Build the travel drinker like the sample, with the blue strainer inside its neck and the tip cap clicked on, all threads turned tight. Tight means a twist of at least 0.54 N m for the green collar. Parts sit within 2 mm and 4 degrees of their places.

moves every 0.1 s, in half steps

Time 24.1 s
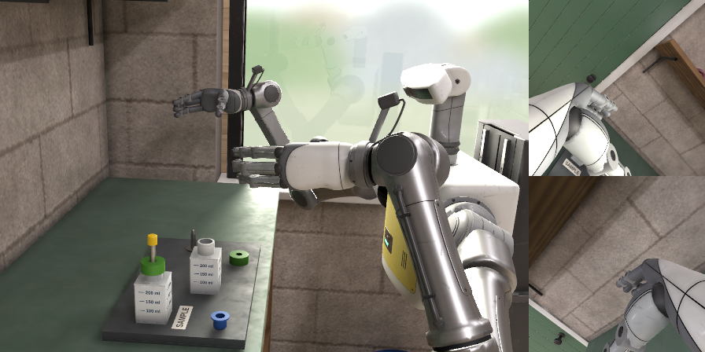C517 R461568625465518408407497535104t509490633i525612635m507613635r489613631e542637675 L509555469457515589589491544104t509510633i525388635m507387635r489387631e574615388

R503498500 L503498500
Ri499500500m500498500
Ri497500500m499479498r500489501
Ri494500500m498453484r499455493
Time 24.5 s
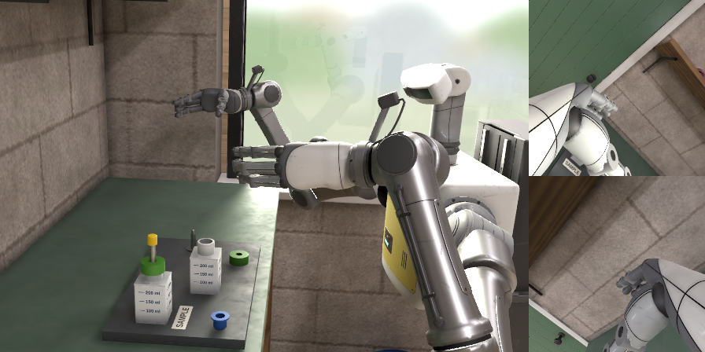C517 R461568625465518408407497535100t509490633i523612635m506600635r489607632e542637676 L509555469457515589589491544104t509510633i525388635m507387635r489387631e574615388

Ri493500499m500441458r499436468
Rm501457453r500445443
Rm502481466r501474448
Rr501494475
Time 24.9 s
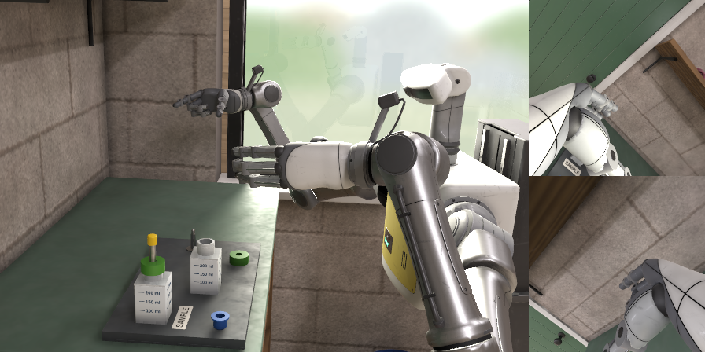C517 R461568625465518408407497535074t509490633i517612634m506548586r488543576e542637676 L509555469457515589589491544104t509510633i525388635m507387635r489387631e574615388

Rm500498493r501499493
Rm500500495r501500497
Rm500500496
Rr500501498
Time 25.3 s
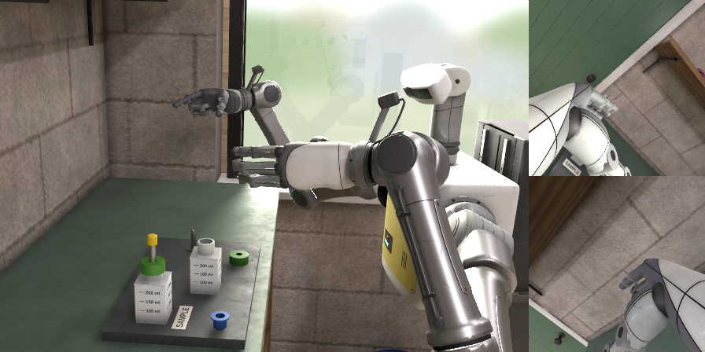C517 R461568625465518408407497535074t509490633i517612634m507547581r490543572e542637676 L509555469457515589589491544104t509510633i525388635m507387635r489387631e574615388

R503498495t500504501i499493502
R507498477503498500500t501507501i499489502
R513500454507498499500t502510500i500487501
R519500427513498497500t502510500i500488500
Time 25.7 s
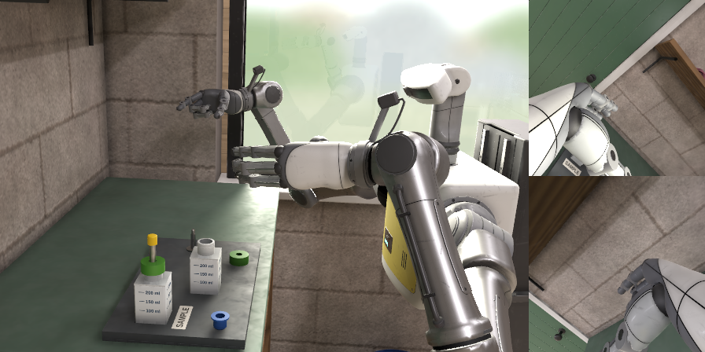C517 R463568618466521409406496535058t510499634i516600636m507547581r489543572e542636676 L509555469457515589589491544104t509510633i525388635m507387635r489387631e574615388

R523502403516496495500t502510500i500490500
R529504391519494495500t502510500i500490500e467454500
R529504391518494496500t502510500i500490500
R530506392518494496500t502511500i500489500
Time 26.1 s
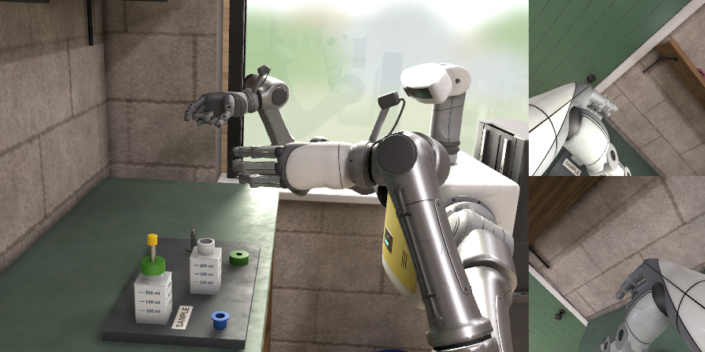C517 R468570595470534411405495531040t512511634i516587636m507547581r489543572e536626677 L509555469457515589589491544104t509510633i525388635m507387635r489387631e574615388

R530510392519494495500t502511500i500494500
R530512392519494495500t502510500i500495500e439438477
R530516392519494495500t499501500i500495499e428444463
R530520392516494495500t500513498i502481496m500500497r500500498
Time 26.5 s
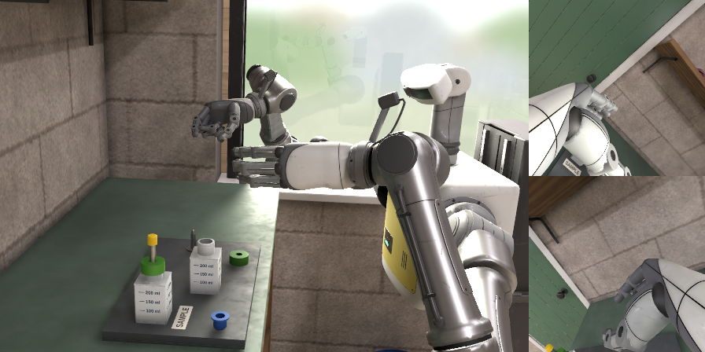C517 R474574572475547415404495526028t513519634i516579635m507547580r489543572e523612672 L509555469457515589589491544104t509510633i525388635m507387635r489387631e574615388

R530522392516494495500t500498500i500498500m500500499r500500499
R531526394519494495500t500501500m500500501
R530530395519494495500t500497501m500500502r500500501e416460413
R526536398519494495500e421470402
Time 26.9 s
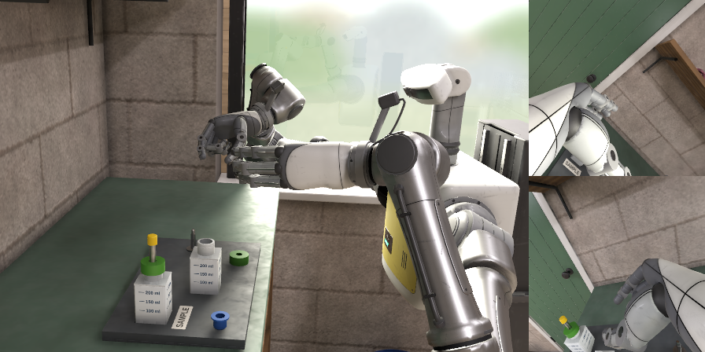C517 R480581549480559421402495522025t514522634i517578635m507547580r489543571e506601657 L509555469457515589589491544104t509510633i525388635m507387635r489387631e574615388

R525542399519494495500e428476399
R525548402518494496500e440482397
R523550406518494496500e448490396
R519556411518494496500
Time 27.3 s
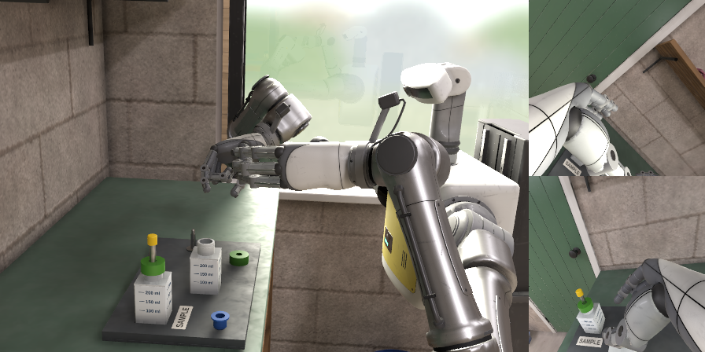C517 R484593528485569430401496517024t514522634i517579635m507547580r489543571e492597635 L509555468457515589589491544104t509510633i525388635m507387635r489387631e574615388

R516562414518494496500
R513568416516496495500
R513572419516496495500e480504416
R510578426519494495500e486492430
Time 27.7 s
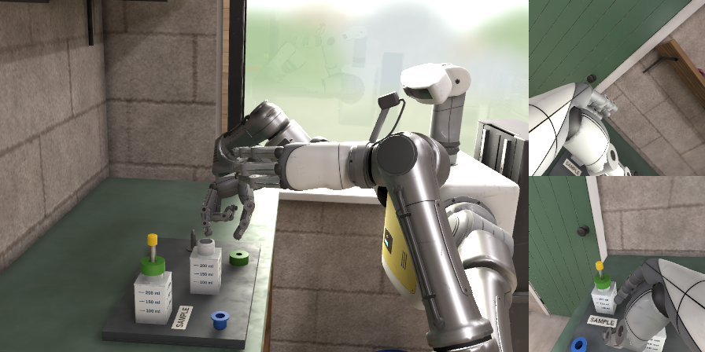C517 R487609509490579439401497512024t514522634i517579635m507547580r489543571e486598614 L509555468457515589589491544104t509510633i525388635m507387635r489387631e574615388

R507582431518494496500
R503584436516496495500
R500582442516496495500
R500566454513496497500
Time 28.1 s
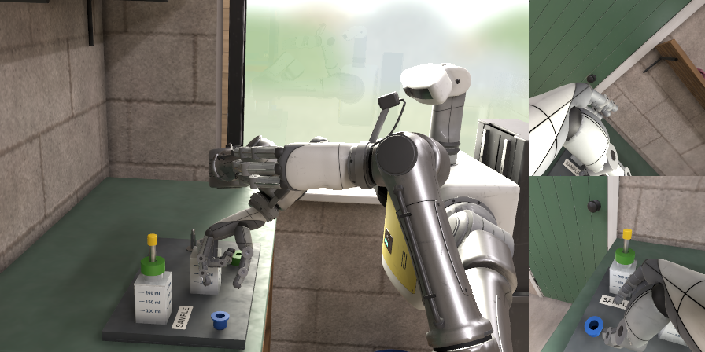C517 R487627496495586450400499509024t514522634i517579635m507547580r489543571e485600599 L509555468457515589589491544104t509510633i525388635m507387635r489387631e574615388

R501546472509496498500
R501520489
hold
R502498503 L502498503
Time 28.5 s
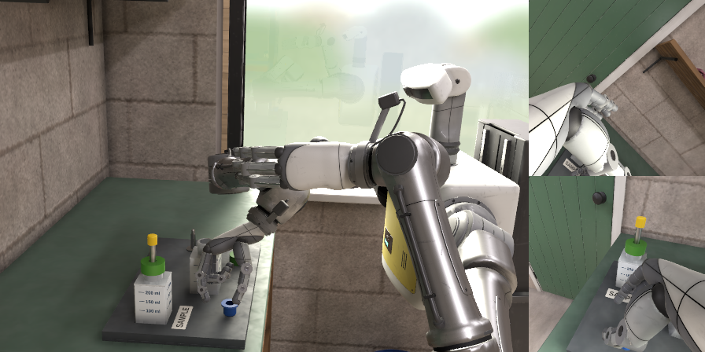C517 R487632493496588452400500507024t514522634i517579635m507547580r489543571e485602595 L509555469457515589589491544104t509510633i525388635m507387635r489387631e574614388

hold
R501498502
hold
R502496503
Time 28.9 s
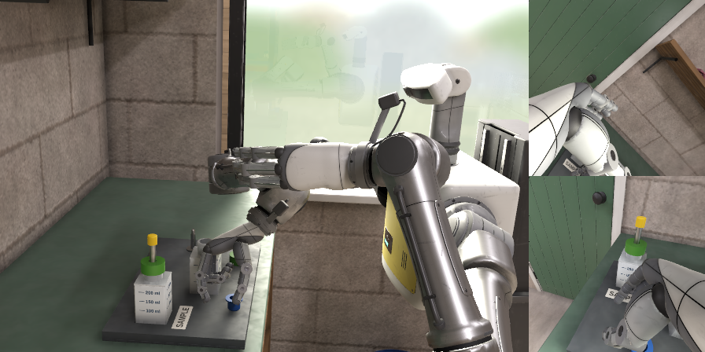C517 R487632493496588452400500507024t514522634i517579635m507547580r489543571e485602595 L509555468457514589589491544104t509510633i525388635m507387635r489387631e574615388

hold
hold
hold
R504484512504504499500
R511470524510508497500e498456491
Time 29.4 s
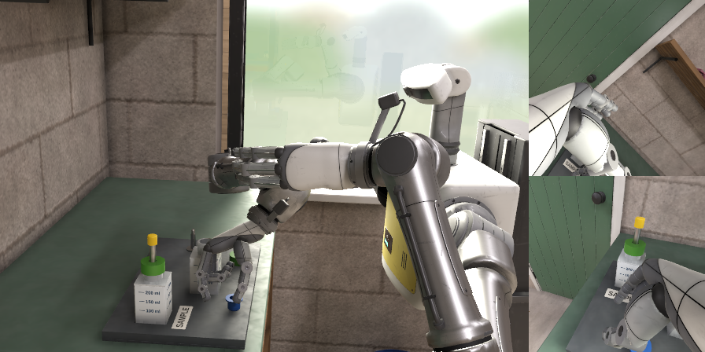C517 R488631494496588453400500509024t514522634i517579635m507547580r489543571e485601595 L509555468457514589589491544104t509510633i525388635m507387635r489387631e574615388

R519462541516512498500e498420494
R523466555522514498500e501402502
R523486558523514497500e505404506
R521508550519512495500e508422501
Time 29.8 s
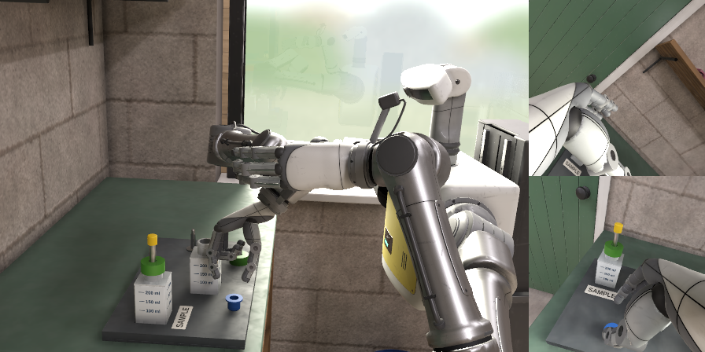C517 R491625503494593464401500517024t514522634i517579635m507547580r489543571e485582595 L509555468457514589589491544104t509510633i525388635m507387635r489387631e574615388

R515524532515510496500e508446491
R506528513513508497500e506464482
R501516504e504482486
R502504503
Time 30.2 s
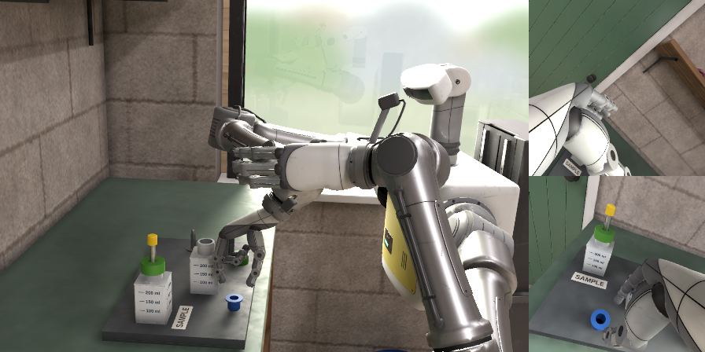C517 R493630509494596474403500524024t514522634i517579635m507547580r489543571e486574593 L509555468457514589589491544104t509510633i525388635m507387635r489387631e574615388

hold
hold
R501498502
hold
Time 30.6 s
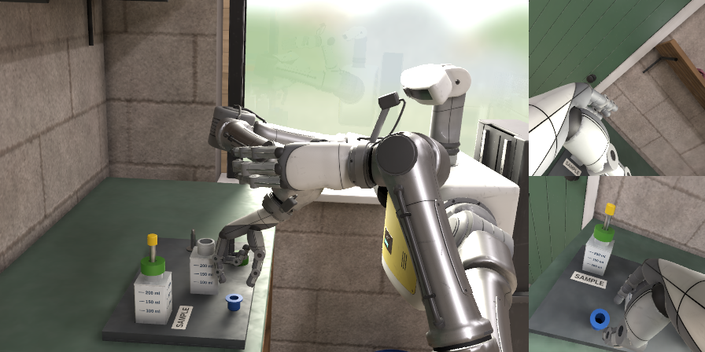C517 R493630509494597475403500524024t514522634i517579635m507547580r489543571e486574593 L509555468457515589589491544104t509510633i525388635m507387635r489387631e574615388

R500504497e500494497
R500512490e504480486
R499518486e504486482
R500520487e502500480
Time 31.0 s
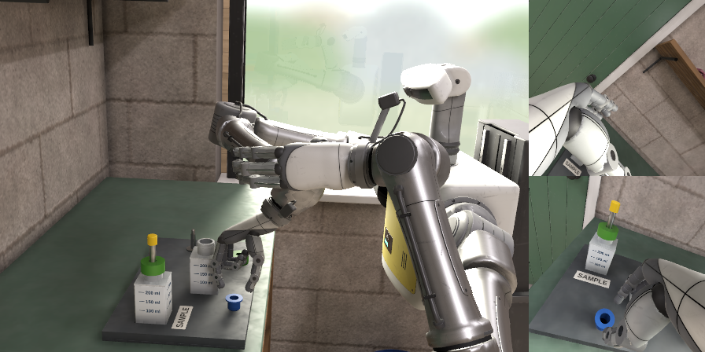C517 R493633507494597475403500524024t514522634i517579635m507547580r489543571e487571591 L509555468457514589589491544104t509510633i525388635m507387635r489387631e574615388

R499522493e500510484
R499520496e499518488
R500514497
R503506500500500500500
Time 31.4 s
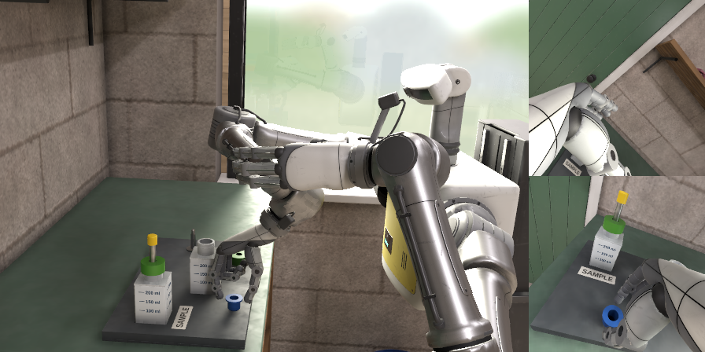C517 R493637505494597475403500524024t514522634i517579635m507547580r489543571e486574589 L509555468457514589589491544104t509510633i525388635m507387635r489387631e574615388

hold
R501498502
Rt501504500i500496500
Rt501506500i500495500
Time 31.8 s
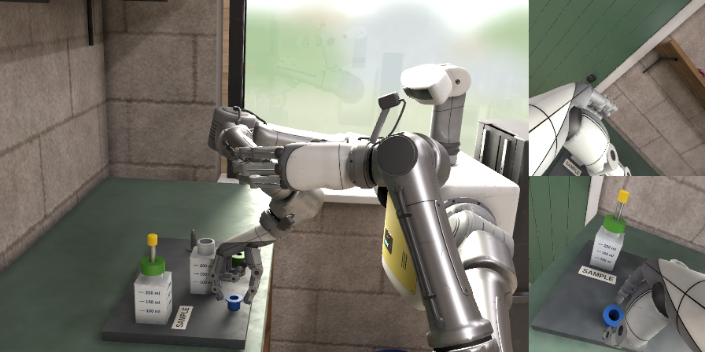C517 R493638505494597475403500524022t514524634i517577636m507547580r489543571e486574588 L509555468457514589589491544104t509510633i525388635m507387635r489387631e574615388

R502498503i500495500
Rt501505500i500495500
Rt501504500i500495500
Rt500500499i500499500
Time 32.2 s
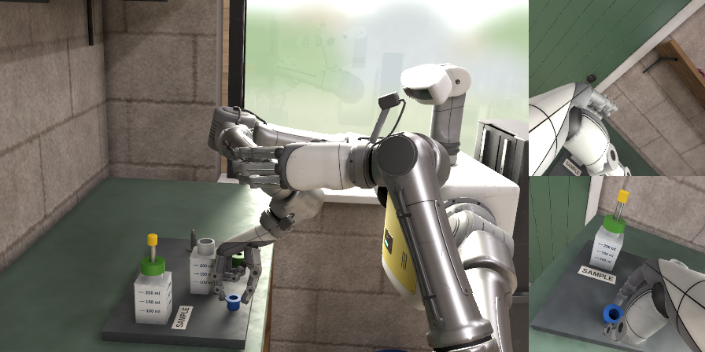C517 R493638505494597475403500524016t515528634i517573636m507547580r489543571e486574588 L509555468457514589589491544104t509510633i525388635m507387635r489387631e574615388

Rt500504499i500495499m500500498r500500499
Rm500500496r500500497
Rt500506499i500494498
Rt500506499m500500497r500500497
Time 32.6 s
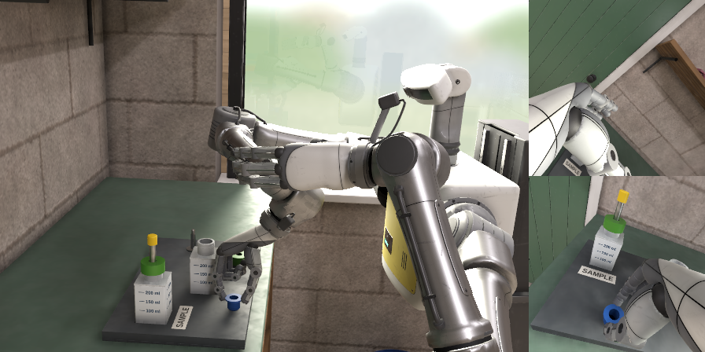C517 R493638505494597475403500524015t515528634i516572635m507547577r489544569e486574588 L509555468457514589589491544104t509510633i525388635m507387635r489387631e574615388

Rt500506499m500500497r500500497
Rt500505499m500500497
hold
R502488503t500505499m500500498r500501498
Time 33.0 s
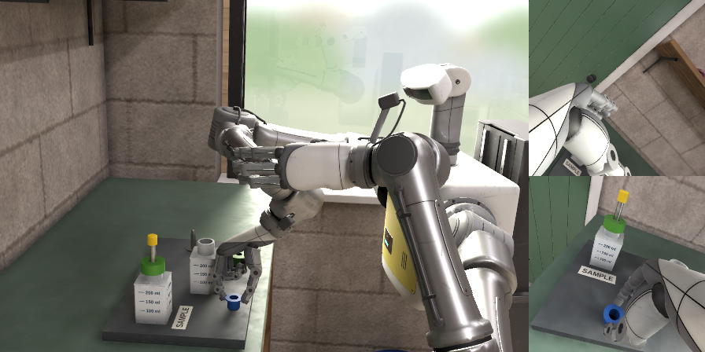C517 R493638505494597475403500524015t515528634i516572635m507547574r489544566e486574588 L509555468457514589589491544104t509510633i525388635m507387635r489387631e574615388

R504470505
R509450518500498500500
R518432536500496500500
R526426556500494500500
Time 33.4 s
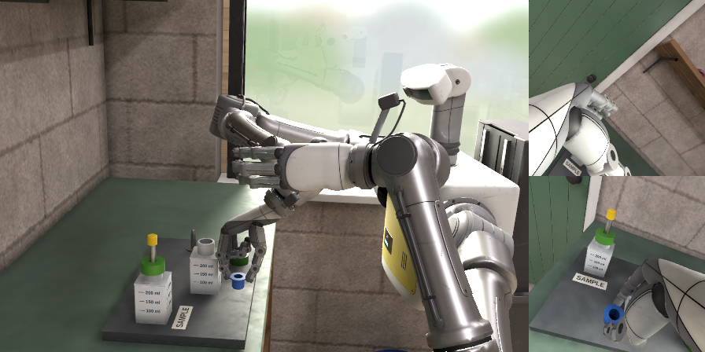C517 R495626510494597475402500522015t515528634i516572635m507547573r489545564e488567593 L509555468458514589589491544104t509510633i525388635m507387635r489387631e574615388

R530430571500492500500
R523434574500492500500t500506499e527436580
R507438571500494500500t500506499e532438589
R482444558502494499500t500505499
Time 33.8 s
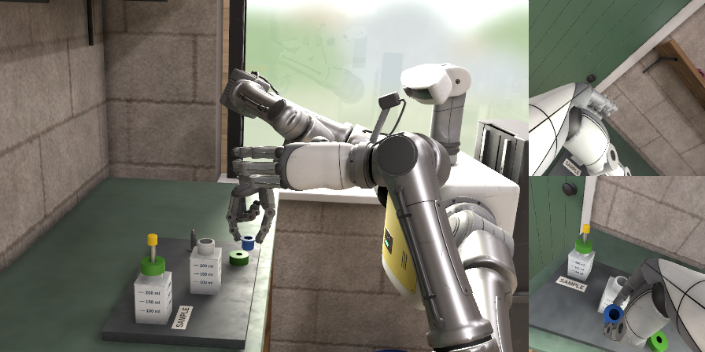C517 R498612525495596474401499517015t515528634i516572635m507547573r489545564e493555610 L509555468458514589589491544104t509510633i525388635m507387635r489387631e574615388

R454452539502494499500t500505499
R430466517500494500500t499505499
R415480498500494500500t499505499
R423494492500494500500t499505499
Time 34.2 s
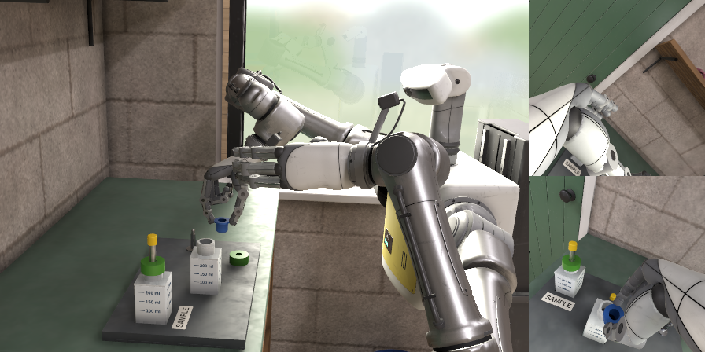C517 R482606527497597475401500512015t515528634i516572635m507547573r489545564e495556622 L509555468457514589589491544104t509510633i525388635m507387635r489387631e574615388

R445508492t499505499
R472512497498498501500t499505499
Rt499505499
Rt499506499
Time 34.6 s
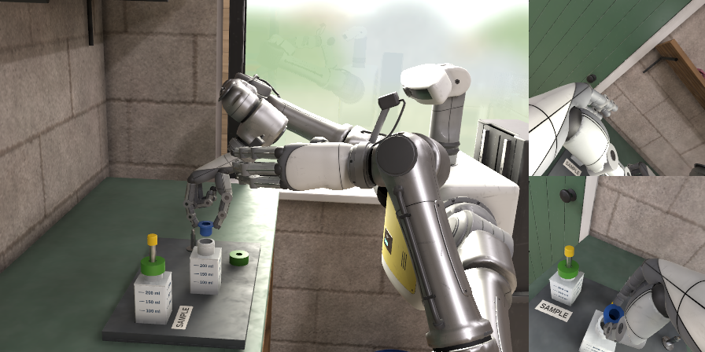C517 R477608526498597474401501510015t515528634i516572635m507547573r489545564e495559623 L509555468457514589589491544104t509510633i525388635m507387635r489387631e574615388

R501498502t499506499
Rt499506499
R503504500t499505499
R503512500t499505499
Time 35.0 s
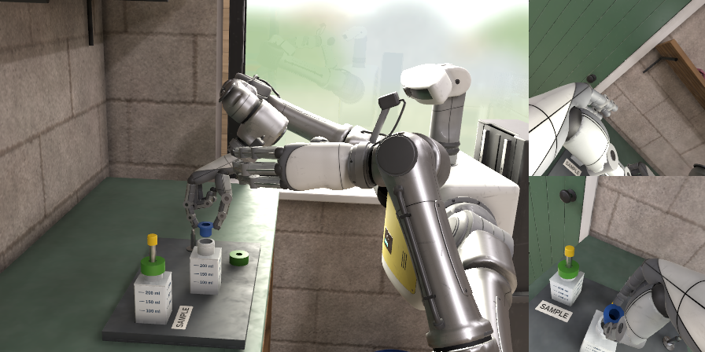C517 R477609526497597474401500510015t515528634i516572635m507547573r489545564e494559623 L509555468457514589589491544104t509510633i525388635m507387635r489387631e574615388

R503518500t499505499
R503520500t499505499
R502520503t499505499
R502518503t498506499
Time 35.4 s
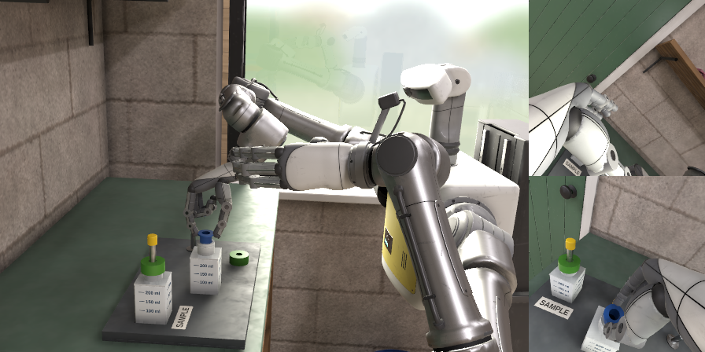C517 R477613526497597474401500510015t515528634i516572635m507547573r489545564e493561623 L509555468457514589589491544104t509510633i525388635m507387635r489387631e574615388

R501518502t498506499
R501518502t498506499
R501512502t499503499i500497500
R502504503t500500499i500499500
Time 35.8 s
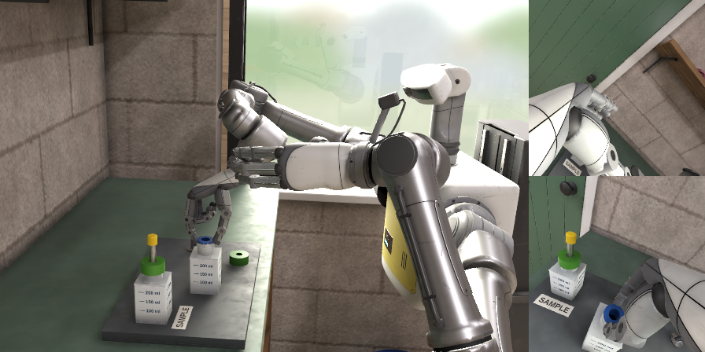C517 R477616526497597474401500510015t515528634i516572635m507547573r489545564e493563622 L509555468457514589589491544104t509510633i525388635m507387635r489387631e574615388

Rt500499500i500501500
Rt500499500
Rt500499501i500501500
Rt500499500i500502500
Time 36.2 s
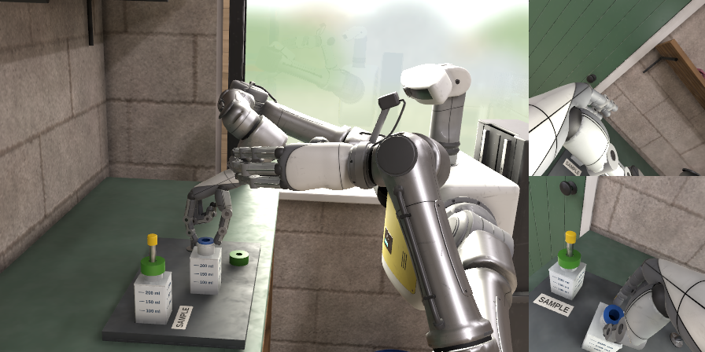C517 R477616526497597474401500510018t515527634i516574635m507547572r489545564e493563623 L509555468457514589589491544104t509510633i525388635m507387635r489387631e574615388

Rt500497500i500504500
Rt500497500
Ri500501500
Rt500499500m500500504r500499503
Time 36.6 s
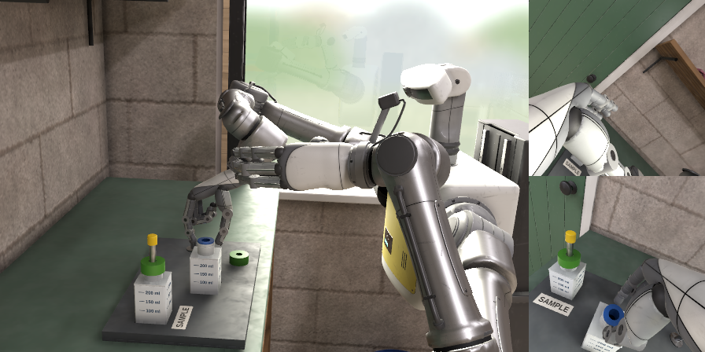C517 R477617526497597474401500510022t514524634i516577635m507547573r489545564e493563623 L509555468457514589589491544104t509510633i525388635m507387635r489387631e574615388

Rm500500505r500499505
Ri500501500m500500506r500499505
Rm500500502r500500504
Rm500500502
Rm500500502
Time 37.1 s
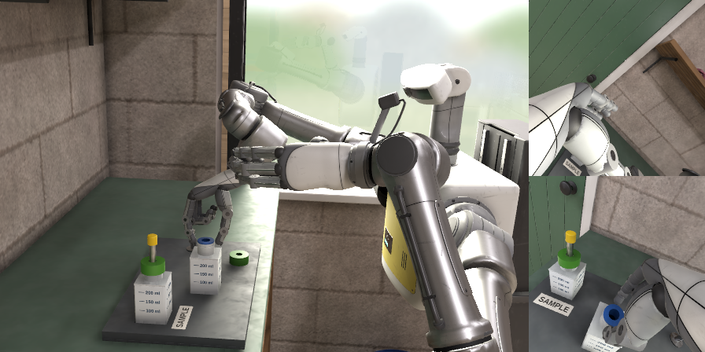C517 R477617526497597474401500510023t514524634i516578635m507547578r489543571e493563623 L509555468457514589589491544104t509510633i525388635m507387635r489387631e574615388

R502488503t501504500i500497500
R503472508498502501500t501505500i500496500
R503458523497508502500t501505500i500496500
R501456547495514504500t501504500i500496500
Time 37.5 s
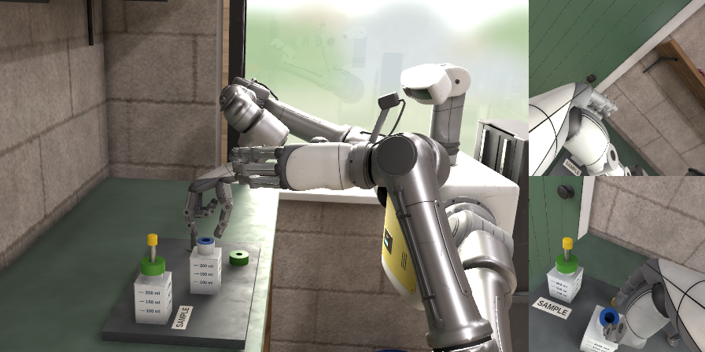C517 R477612528496596473401499513017t515528634i516575635m507547580r489544571e494561624 L509555468457514589589491544104t509510633i525388635m507387635r489387631e574615388

R501464573494520502500t500500499i500498500
R499480592492524503500t501510498i501490498m500500499r500500499
R498496604492526503500t500501500i500499500m500501500r500500501
R496506608492526503500t500502500i500497500r500500501
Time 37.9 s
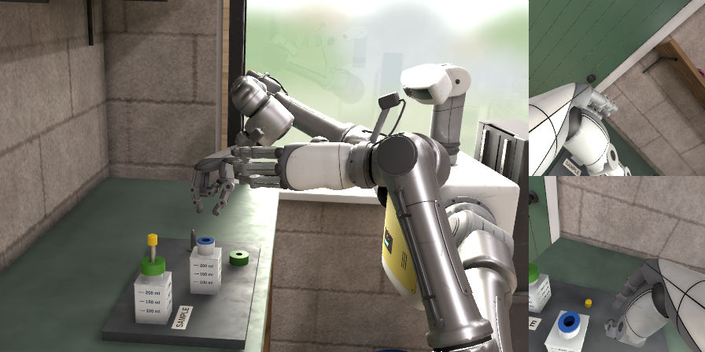C517 R476607546489594469404498529007t516534633i517568634m507547579r489544571e502559640 L509555468458514589589491544104t509510633i525388635m507387635r489387631e574615388

R493516605492526503500t501512496i502487496m500500498r500500498e551510584
R492526600494526502500t500501500i500499500m500500501r500500499
R491536596494526502500t499496501i499503501r500500501
R488548591492526503500r500500502
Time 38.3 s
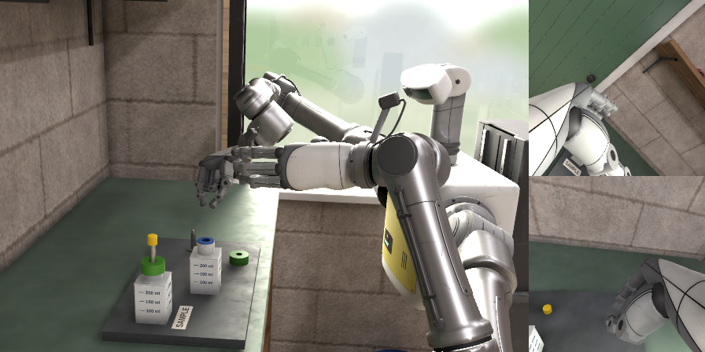C517 R474612567480592467412498547005t516536633i517566634m507547580r489544570e513562658 L509555468457514589589491544104t509510633i525388635m507387635r489387631e574615388

R484560576492526503500i499504501r500500501
R481570553492524503500
R482566529494520502500
R486552508497516502500
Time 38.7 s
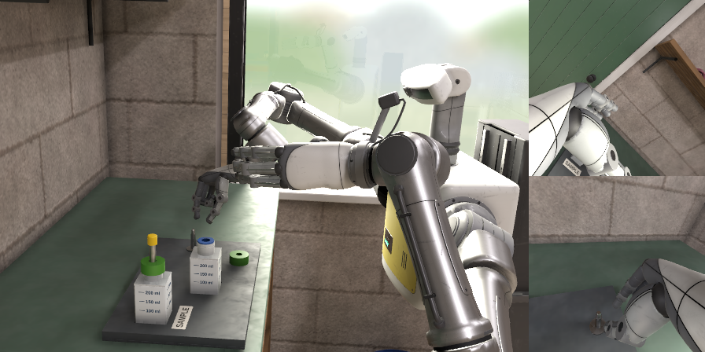C517 R470626579473590465421500562012t515531634i516570635m507547581r489544571e518570665 L509555469457515589589491544104t509510633i525388635m507387635r489387631e574615388

R492532499498510501500
hold
R503500500
hold
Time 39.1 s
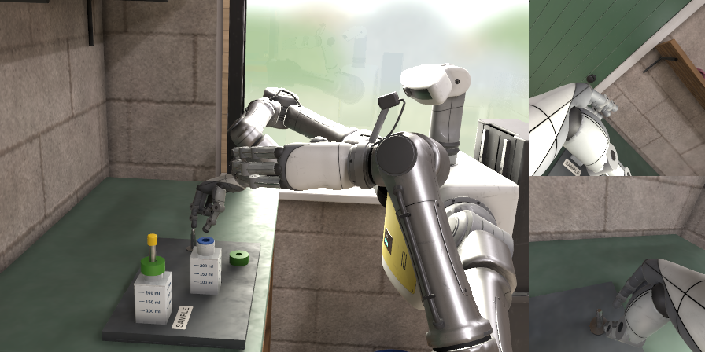C517 R468631579471589466424500565012t515531634i516570635m507547581r489544571e515573664 L509555469457515589589491544104t509510633i525388635m507387635r489387631e574615388

hold
R495506494501502502500
R489514486
R489518486
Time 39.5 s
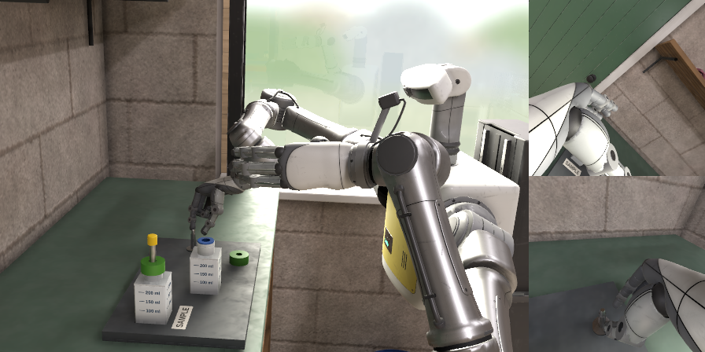C517 R467632578470589466425499566012t515531634i516570635m507547581r489544571e513574662 L509555469457515589589491544104t509510633i525388635m507387635r489387631e574615388

R491520489
R494518492500500500500
R495516494
hold
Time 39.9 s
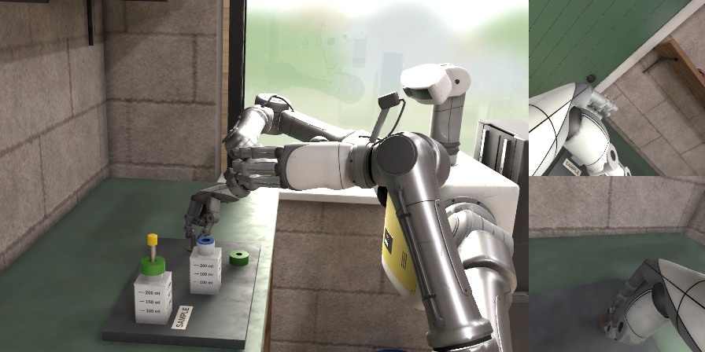C517 R465637576470589467425499566012t515531634i516570635m507547581r489544571e510577659 L509555469457515589589491544104t509510633i525388635m507387635r489387631e574615388

R500502500
hold
Rt500503500i500497500
Rt501505500i501495500
hold
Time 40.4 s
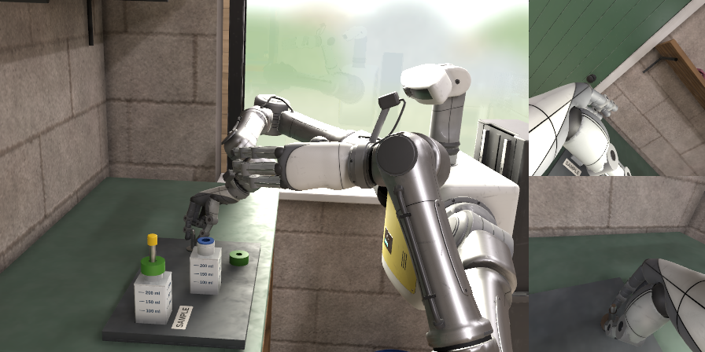C517 R465637575470589467425499566009t516533634i517568636m507547581r489544571e509577659 L509555469457515589589491544104t509510633i525388635m507387635r489387631e574615388

Rt501504500i501495500
Rt501504500i500495500
Ri500495500
Rt500504500i500495500
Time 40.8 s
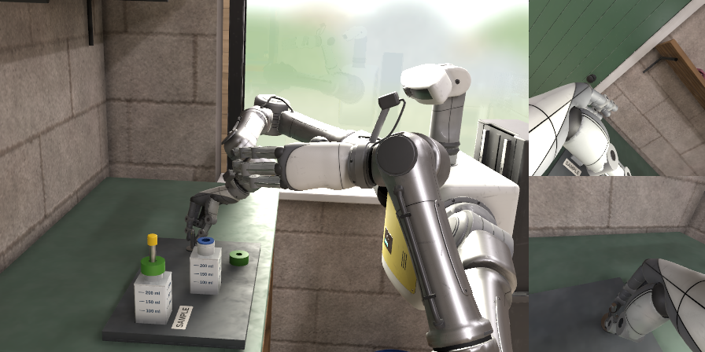C517 R465637575470589467425499566002t516537634i517563636m507547581r489544571e509577659 L509555468457514589589491544104t509510633i525388635m507387635r489387631e574615388

Rt500502499i500497499
Rt500505498i501494498m500500497r500500497
Rt500505498
Rt501507498i501493498m500500496r500500497
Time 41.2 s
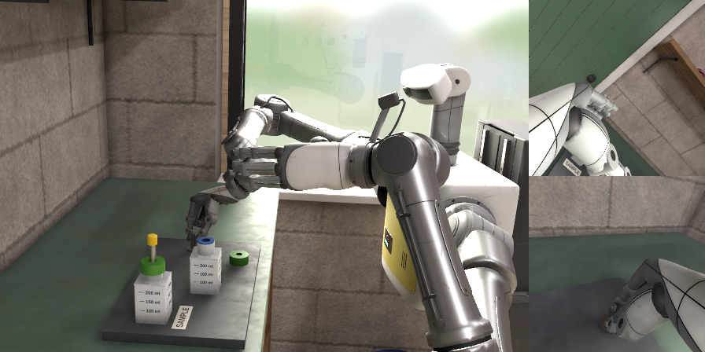C517 R465637575470589467425499566001t516537634i517561636m507547578r489544569e509577659 L509555468457515589589491544104t509510633i525388635m507387635r489387631e574615388

Ri501494498m500500497r500500497
Rm500500497r500500497
Rt500507499m500500497r500500497
hold
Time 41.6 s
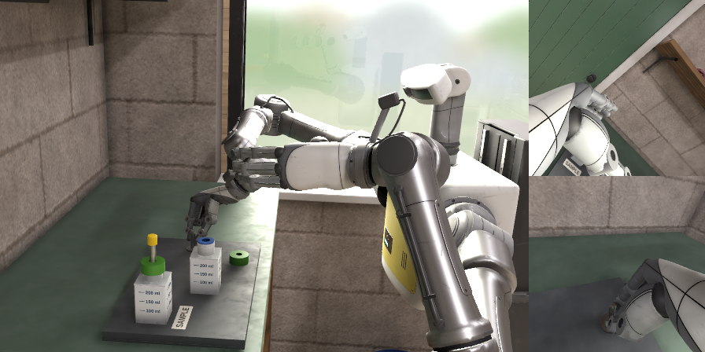C517 R465637575470589467425499566001t516537634i517561636m507547574r489544565e509577659 L509555469457514589589491544104t509510633i525388635m507387635r489387631e574615388

R503490500m500500497r500501498e500488497
R504474502
R503458500500498500500
R503448495500496500500
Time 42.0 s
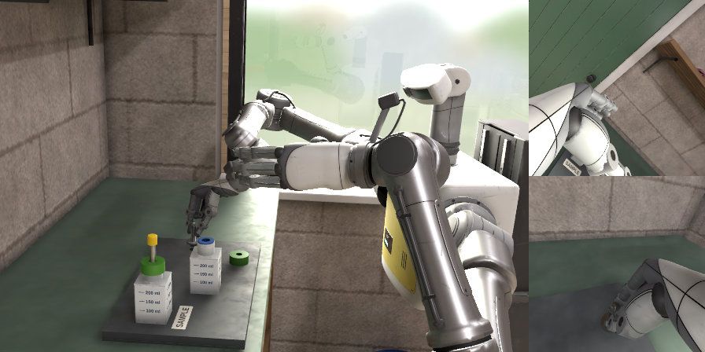C517 R465632575470589466424499565001t516537635i517561636m507548572r489545564e511573659 L509555468457514589589491544104t509510633i525388635m507387635r489387631e574615388

R507436479500492500500
R512428457500484500500
R516426436500480500500
R519430424499480498500
